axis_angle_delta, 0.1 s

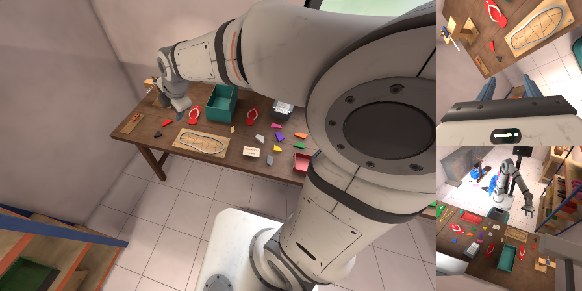R 368 453 315, 23 39 -89, -43 -78 -45, 60. Base. Camera -5 171 685, 58 17 -80, 28 -96 0

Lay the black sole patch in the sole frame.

position: 1.6 4.1 -2.8; rotation: -0.33 -0.39 0.86 16.3
base: 0.0 0.0 0.0
